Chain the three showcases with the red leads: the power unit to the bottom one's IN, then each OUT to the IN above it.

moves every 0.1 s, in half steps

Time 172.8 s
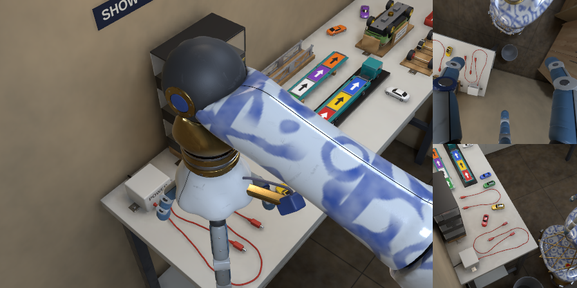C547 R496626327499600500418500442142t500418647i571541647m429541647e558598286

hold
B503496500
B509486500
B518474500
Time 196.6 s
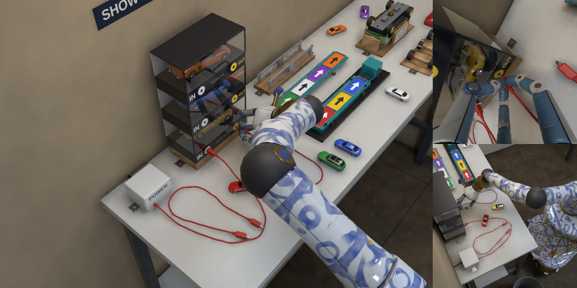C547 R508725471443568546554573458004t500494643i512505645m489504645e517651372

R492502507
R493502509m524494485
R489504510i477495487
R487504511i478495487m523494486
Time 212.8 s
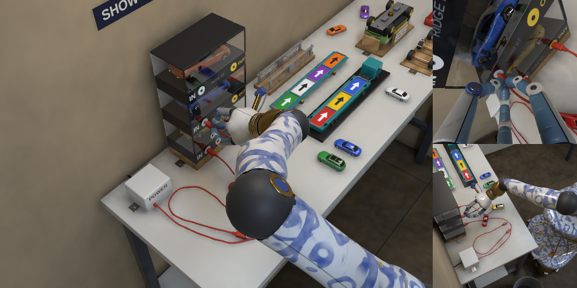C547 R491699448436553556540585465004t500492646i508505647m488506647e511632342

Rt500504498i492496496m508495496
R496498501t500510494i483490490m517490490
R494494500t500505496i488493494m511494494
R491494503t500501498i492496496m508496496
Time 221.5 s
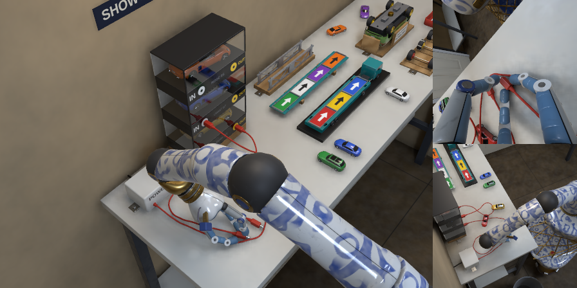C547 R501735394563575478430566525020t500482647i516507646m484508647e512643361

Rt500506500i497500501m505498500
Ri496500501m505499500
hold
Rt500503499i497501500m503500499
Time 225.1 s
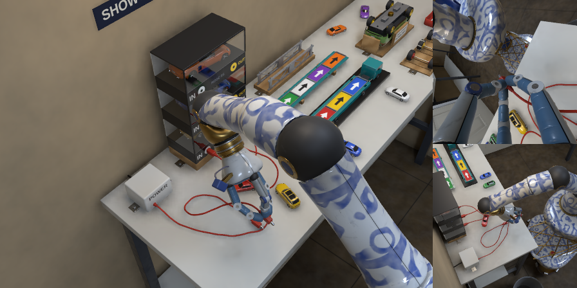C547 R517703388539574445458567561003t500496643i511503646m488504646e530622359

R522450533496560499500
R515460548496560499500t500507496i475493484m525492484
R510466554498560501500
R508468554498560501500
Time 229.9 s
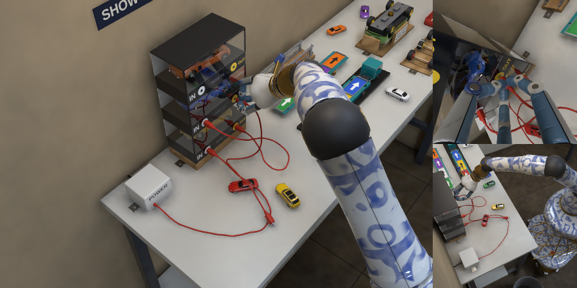C547 R507698472447568550550573454003t500496643i511504646m488505646e540621366

R487504511
R488504508
hold
Rt500499501
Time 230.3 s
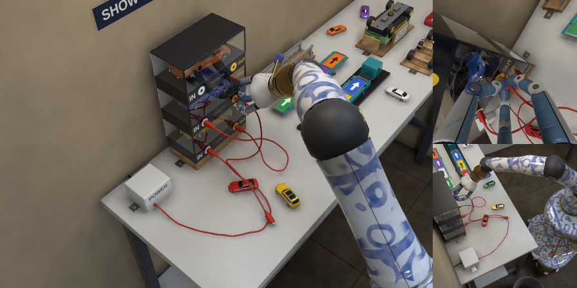C547 R507698472447568550550573454003t500496643i511505647m489507646e539622367

hold
Ri480494489m519492489
R493500505t499500500i493499497m506498497
R499498503i501500500m499500500
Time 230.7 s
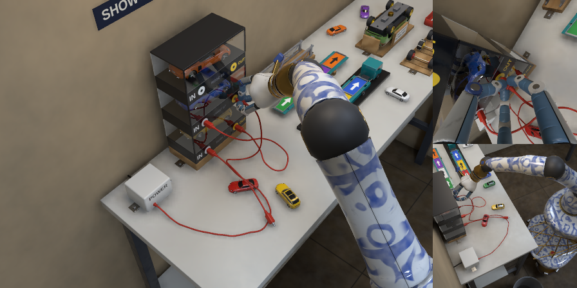C547 R507698472447568550550573454005t500496643i512506647m488507646e539622367

Rt500499500i501501500m499501500
R500500500501498502500t500497500i501501500m499501500
R508502493507498508500t500496500i501501500m499501500e508494497
R514502485514498516500t500491501i505503499m495503499
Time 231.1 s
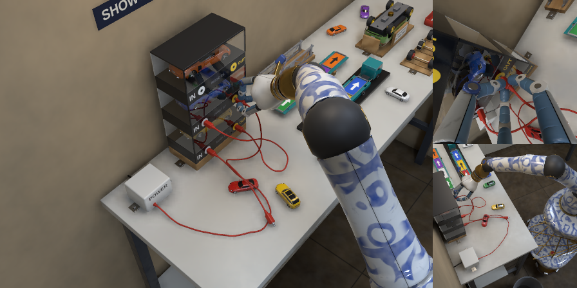C547 R508698472443564552547577457010t500493643i514507647m486508647e540621367

R514502480517498519500t500490502i504504499m495503499
R516502484515498518500t500490503i503503500m496502500
R509502490508498510500m500500501
Rt500496502
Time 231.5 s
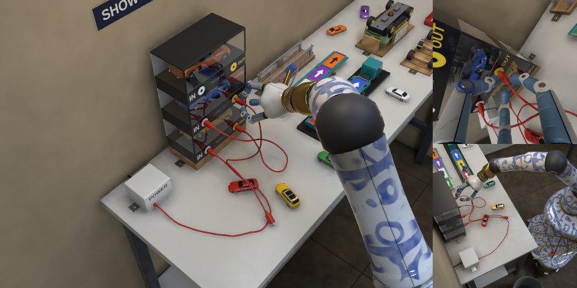C547 R510698469436553556540585465023t500482646i518510647m482510647e544619367

hold
hold
R498502505t500499500
R494504508502500499500t500503500i497498500m503498500
R496502506t500505500i495497500m505497500
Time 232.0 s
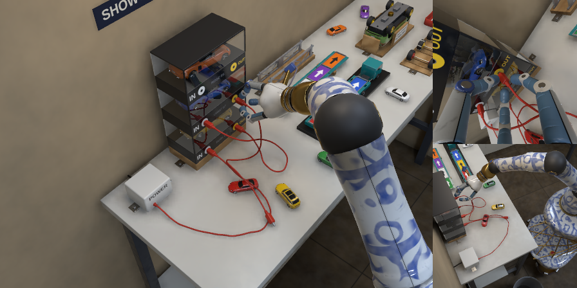C547 R510699470436553556540585465023t500481646i517510647m483509647e544620367

Ri495497500
Rt500505500i495497499m505497499
Rt500505500i495497499m505497499
Rt500505500i495497500m505497500
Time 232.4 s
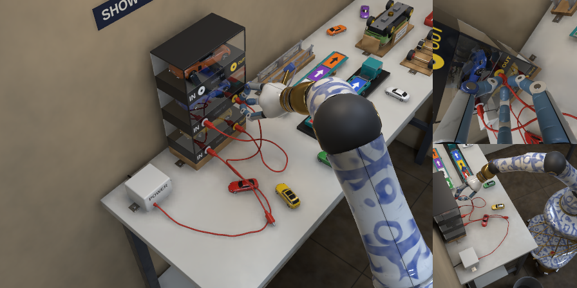C547 R510699470436553556540585465009t500488647i511506647m489506646e544620367

Rt500505500i496498500m504498500
Rt500505500i500501500m500501500
Rt500505500i500501499
Rt500502499i495497498m505497498
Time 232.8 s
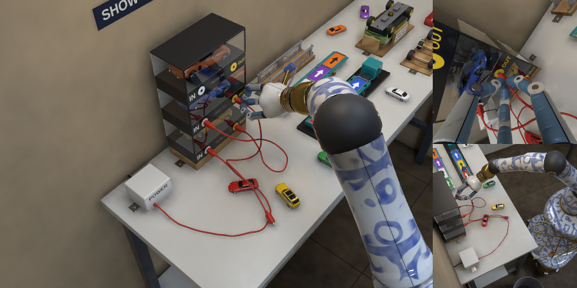C547 R510698470436553556540585465005t500493647i510506647m489506647e544620367

Rt500507495i486492492m514492492
Rt500503497i491494496m510494495
hold
R496498501i492496496
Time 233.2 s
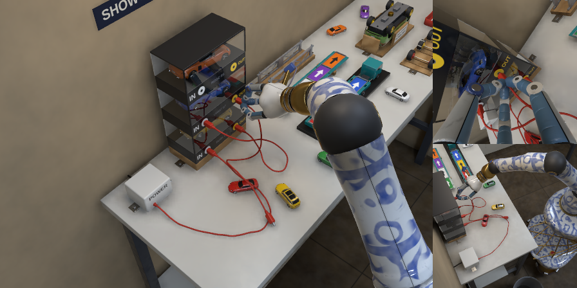C547 R510699470436553556540585465000t500495645i509504646m491504647e544620367

R495494504
R491494505
R488496508
R485498512
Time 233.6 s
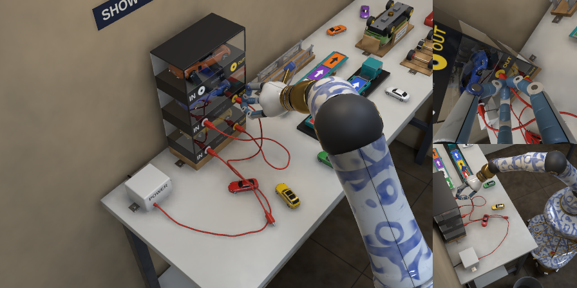C547 R510698470437553556540585465001t500495645i509505647m491506647e544619367

R482498515
R479500514
R476500515
hold
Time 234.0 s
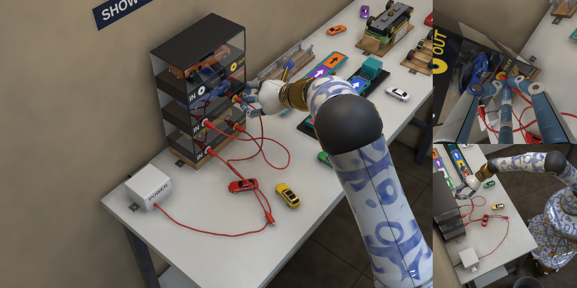C547 R509697471437554556540584464004t500497644i511507648m491510647e544620368

hold
hold
hold
hold
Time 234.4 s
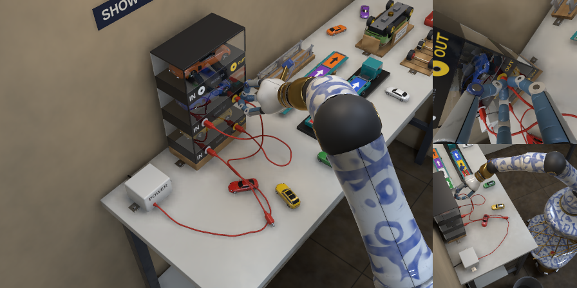C547 R509697472437553557540584465003t500497644i511507647m488504647e543620368

hold
R479502507
R479502505
R477502506
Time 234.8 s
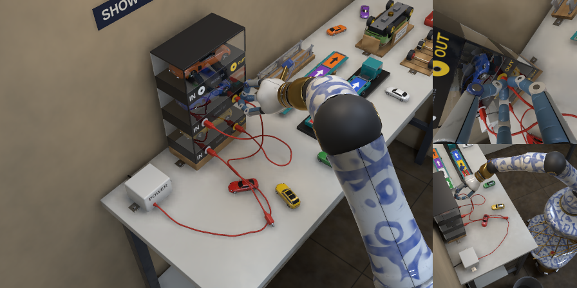C547 R509697472437553557540585465003t500497644i511507647m489505647e543620368

hold
R477504506
Ri489492495m512495495
Rt500502499i487492494m513494494
Rt500503499i486491494m514494494
Ri486491494m514493493
R474504505t500502499i486491493
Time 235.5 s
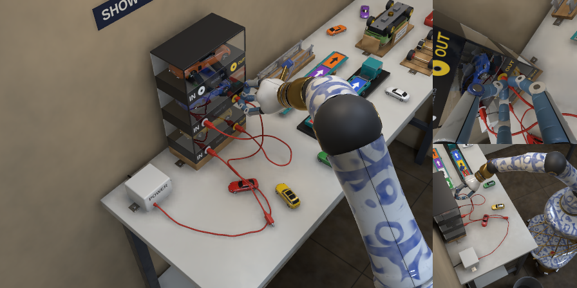C547 R509697472438554557540584465002t500498644i511507647m489504647e543620367

R473504503
R474502505i485491493m514494493
R477502508t500503498i484490493m516494492
Rt500504498i483489492m517493491
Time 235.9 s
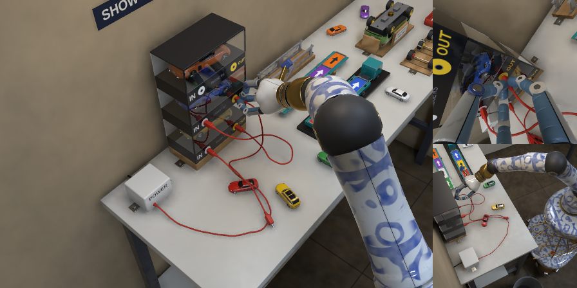C547 R508696471438554557540584465002t500498643i511508647m489503647e543620367

R480506509t500504497i482488491m518493490
R479508507t500505497i481488490m519492489
Ri478490487m519493489
R492502501t500505497i479492488m519494489
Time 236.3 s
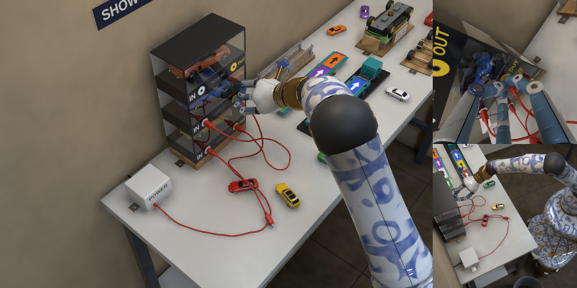C547 R506697472437553556540585465000t500499642i511503647m491500646e543620368

Rt500506496i479491487m520494488
Rt500507496i478491486m521493487
Rt500507496i477490485m522493486
Rt500508495i476490484m523492485
Ri475489483m524492484
Rt500506496i479491486m520492487
R496500501t500499499i486495491m513496492
R499498503t500488502i498503497m500504498
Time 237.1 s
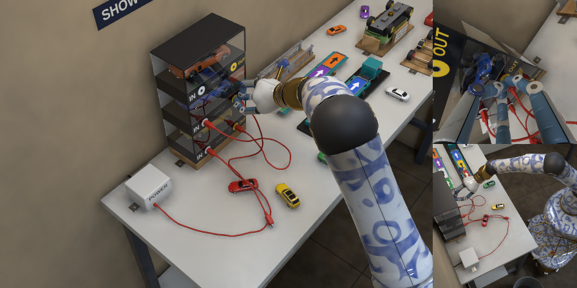C547 R506697472437553557540585465000t500499642i510503647m490500646e543621368

Rt500480504i508508500m491509501
R500500500t500481504i509509501m490510501
Rt500487503m492509502
R505500496i505504501m497505501
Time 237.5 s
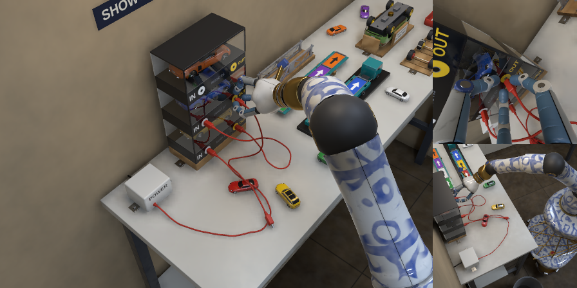C547 R506697472436553556540585465023t500481645i517510647m482508647e543621368

R512500492i501501500
R518502485t500499501
R523504481
R521504482t500501501i499499500m501499500
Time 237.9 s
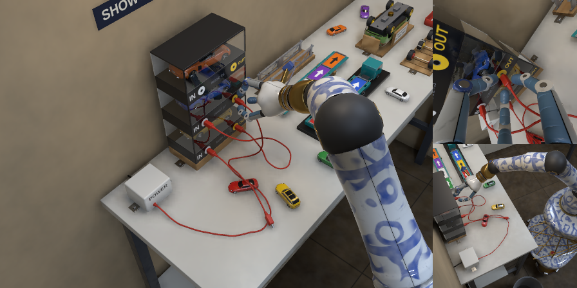C547 R510698470436553556540585465027t500478646i519511647m481511647e544619367

R513502489
Rt500501500
hold
hold
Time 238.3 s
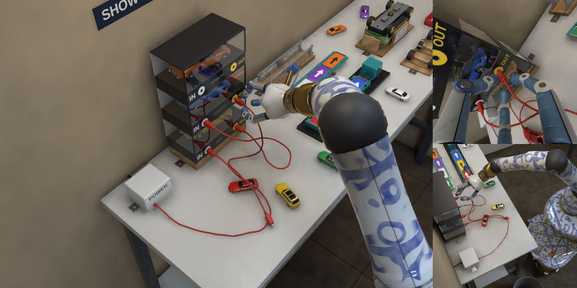C547 R511698468436553556540585465025t500480647i518510647m482510647e545618366

R494500502
R491500505
R491500505
R493500505
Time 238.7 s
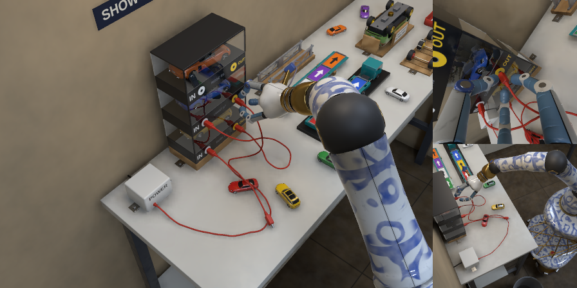C547 R510698469436553556540585465025t500480647i518510647m482510647e545619367

R494500502
hold
hold
Rt500503500i497498500m504498500
Rt500505500i496497500m505497500
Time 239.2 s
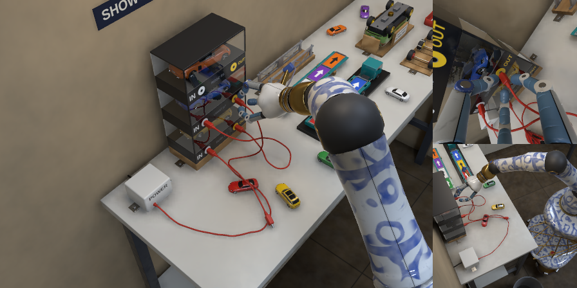C547 R509698469436553556540585465024t500480647i517510647m483510647e544619367

Rt500505500i495497500m506497499
Rt500505500i495497500m506497499
Rt500505500i495497500m505497500
Rt500505500i495497500m504497500
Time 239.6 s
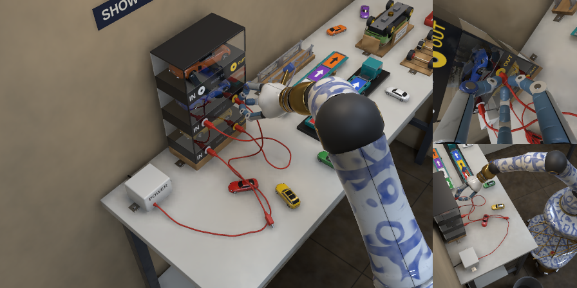C547 R509698469436553556540585465010t500486647i512507647m489506647e544619367

Rt500505500i495497500m505497500
Rt500505500i499500499m501500499
Rt500505500
Ri497499499m503499499
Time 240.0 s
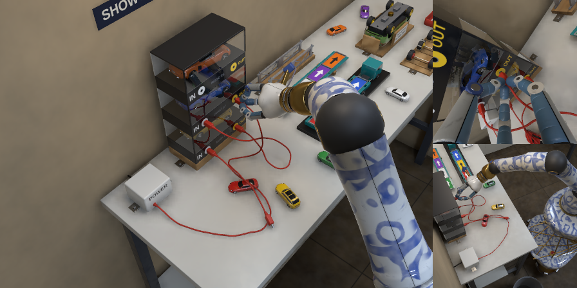C547 R509698469436553556540585465004t500493647i510506647m490505647e544619367

Rt500504497i490494495m510495495
R501498504
R498498507t500503497i490494495
R495498510500498500500
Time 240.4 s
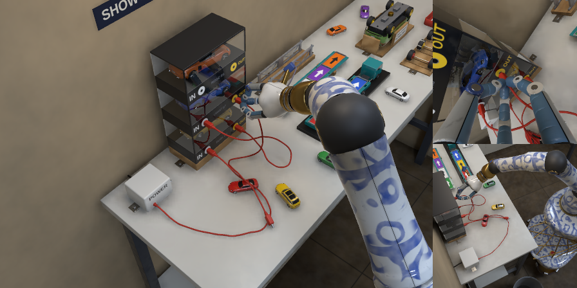C547 R510698470437553556540585465001t500494645i509505647m491505647e544619367

R489498512m509495496
R484498514t500503499
R482498515
R481500513501500502500
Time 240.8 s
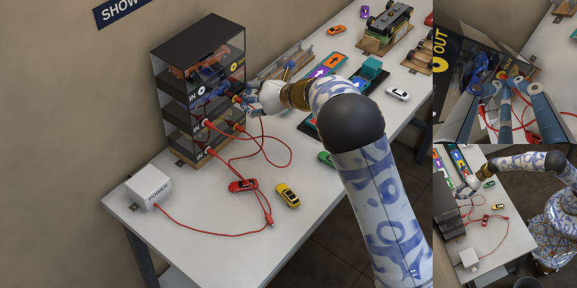C547 R510697471437554556541584465002t500496645i509507647m491508648e545620368

hold
hold
hold
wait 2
R480502509
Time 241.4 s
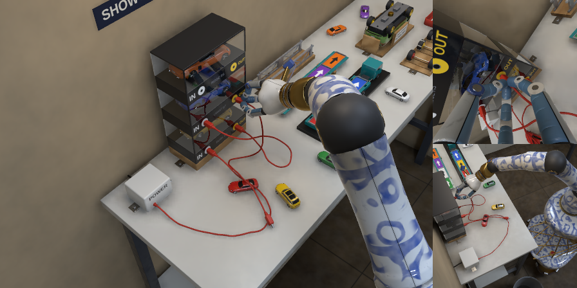C547 R509697471437554556540584464003t500497644i510507648m491509648e544620368

R478500510
R475500509
R474500509
hold
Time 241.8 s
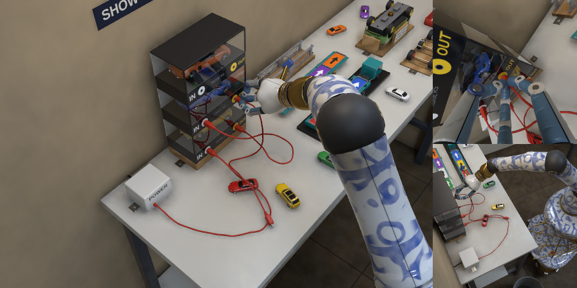C547 R509696471437554556540584464003t500497644i511507648m490507648e544619367

Rt500499501i492494497m508495497
Rt500501500i489492495m510493495
Rt500501499
hold
R475506509
R471506508
hold
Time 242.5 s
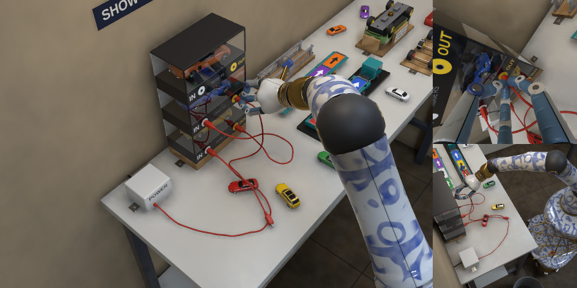C547 R509696471437554556540584464003t500497644i511508648m491507648e544619367

R474504509e486512507
R479506512
R479508512
hold
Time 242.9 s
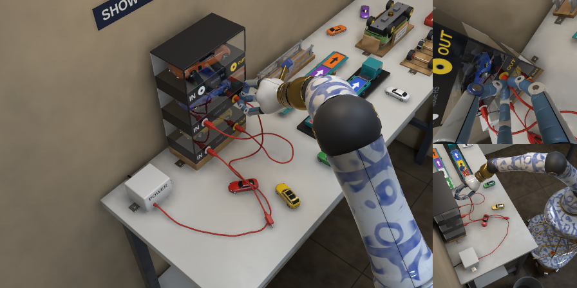C547 R508696471437554556540584464002t500497644i510508647m490506648e543620367

R476508510
hold
R477506508t500499501i492494497m508496497
hold
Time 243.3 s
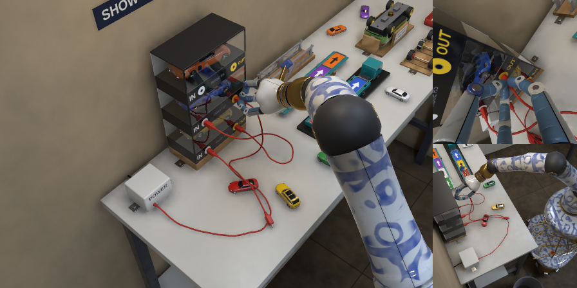C547 R508697471437554556540584464003t500496644i510508647m490506648e543620367

Rt500501500i489492495m511494495
R478506510t500502499
hold
R480504509
R487502506t500497500i494494496m506496496
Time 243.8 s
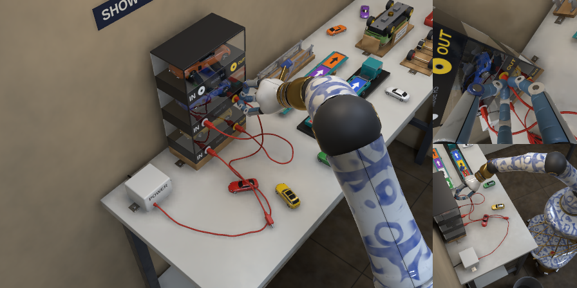C547 R508696471437554556540584465003t500496645i510508648m490506648e543620367

R497498503t500489502i502499499m498501498
R499498503t500484502i507502499m493504499
Ri508502499m492504499
R498500501i508502500m492504500
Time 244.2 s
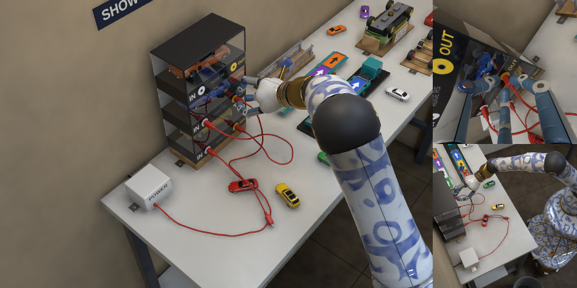C547 R508696471436553556540585465021t500481647i516509646m484509646e543620367

R502502499t500497500i505501500m496502500
R507504495i501501500m499501500
R507506491i499500500
R509506489
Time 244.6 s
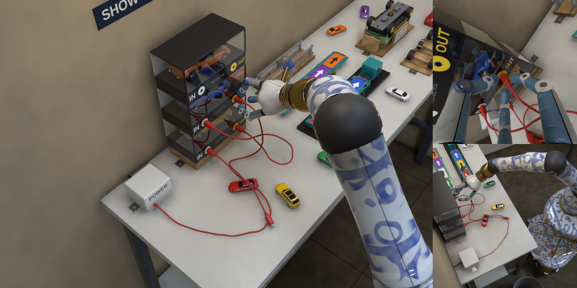C547 R509697470436553556540585465026t500480646i518511646m482511646e544619367

R507506491
R505504496
hold
hold
R495498504
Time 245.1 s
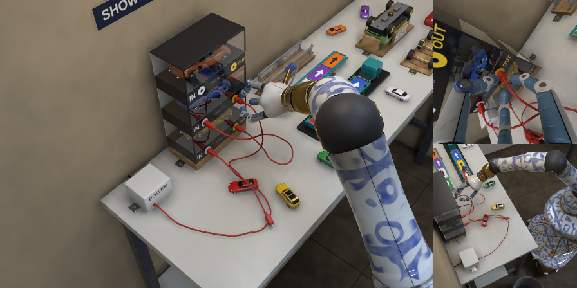C547 R510698469436553556540585465025t500480646i518510646m482511646e544619367

R493496509t500502500i498499500m502499500
R494498506t500505500i496498500m504497500
Ri496497500
Rt500505500i496497500m504497500
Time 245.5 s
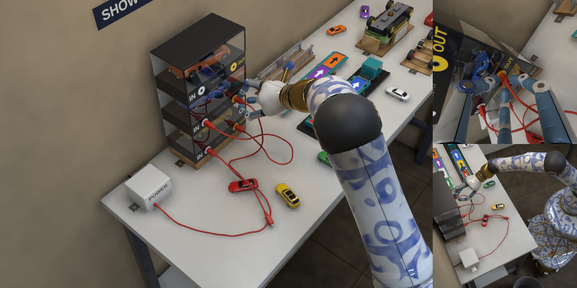C547 R509697470436553556540585465019t500483646i515509647m485509647e544620367

Rt500505500i496497500m504498500
Rt500505500i496498500m504498500
Rt500505500i495498500m504498500
Rt500505500i495498500m504497500
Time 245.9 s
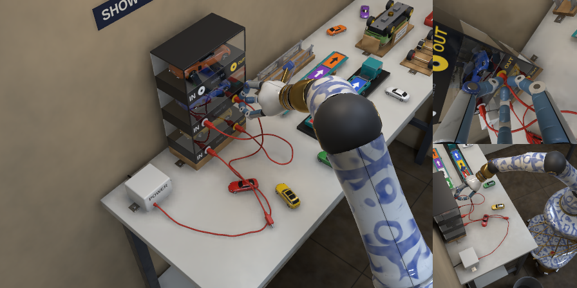C547 R509697470436553556540585465008t500489647i511506647m489506647e544620367

Rt500505500i495497500m504497500
Rt500505500i500500499m501500500
Rt500502499i496498498m504498498
R496502501t500507495i487493492m513493492
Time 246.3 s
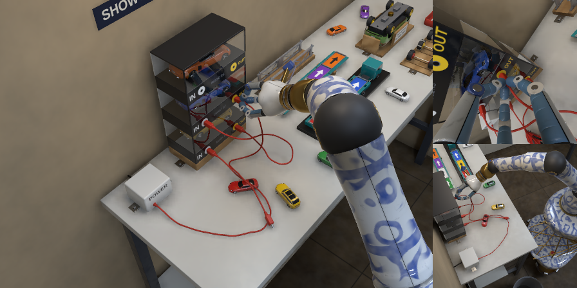C547 R509697470436553556540585465003t500494647i510505647m490505647e544620367

R495502504t500514490i478487484m522488484
R493502505t500516490i476486483m524487483
R492500507t500510494i481490488m519490488
R489498510t500505498i486493492m513493493
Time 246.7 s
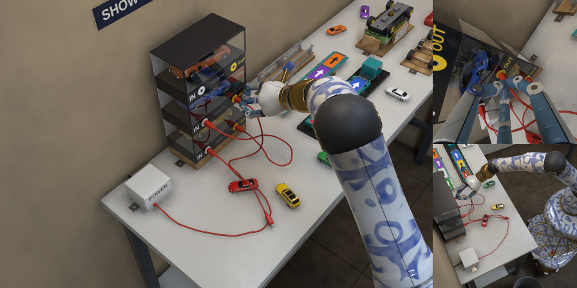C547 R509698470436553556540585465000t500498644i508505646m492504645e544620368

R487500511t500500501i492495496m507497497
R489500510m507496497
R489500510t500501499
hold
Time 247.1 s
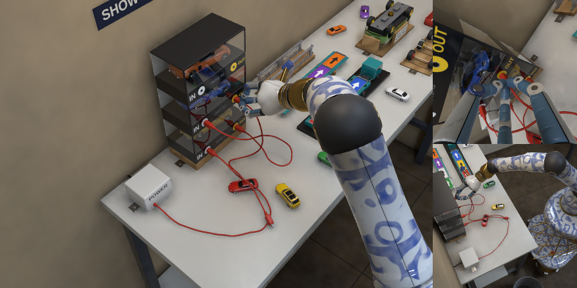C547 R509697471436554555540584465000t500496645i508506647m491506646e544620368

hold
R493502505t500500499i494495496m506496497
R498502501t500493501i500498498m500499499
R500500500t500486502i507503499m493503500
R500500500t500485502i509505500m491506500
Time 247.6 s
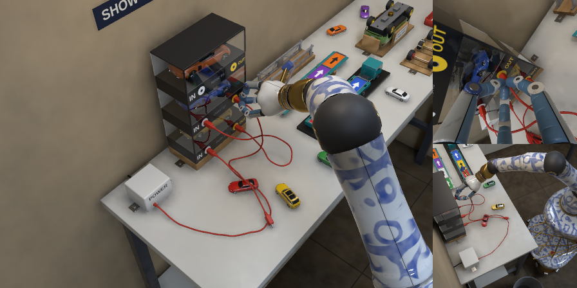C547 R508698471436553556540585465005t500490645i509505646m490505646e544620367

R503500497i510506501m491506501
R508496493i506503501m495503501
R516478486499488498500i502501500
R526462478499474496500
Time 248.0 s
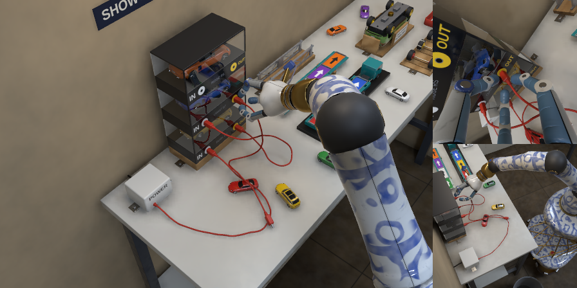C547 R510696469434553553542585467025t500480646i518510647m482510647e545618367

R531458468498460494500
R529466460497450492500
R520486461497444491500
R508506463497440491500e508534546
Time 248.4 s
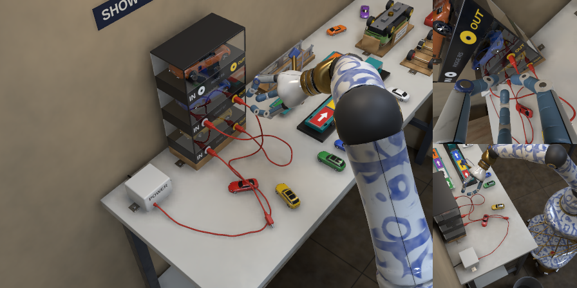C547 R516689460423558528556581483025t500480646i518510646m482510647e552618370

R503516465497440491500e502542548
R501516466497440491500
R502516463499440490500
R502516463499440490500
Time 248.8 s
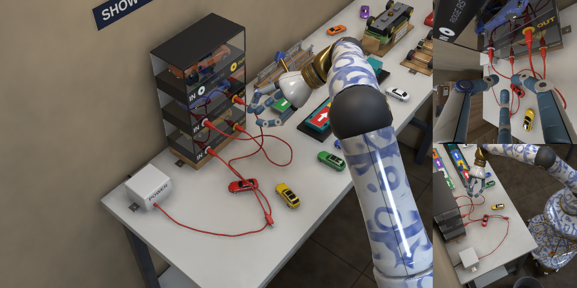C547 R516693451424565492564576509025t500480646i518510646m482510647e552627380

R500516462501442491500
R501516461504442492500
R501516460504442492500
R501516460506442492500
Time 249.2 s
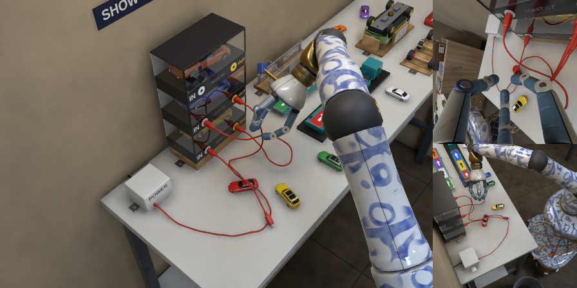C547 R517697442440570462559571539025t500480646i518510646m482510647e551635386

R501516460506442494500
R500516458504442492500
R500516458506442492500
R500516458507442495500
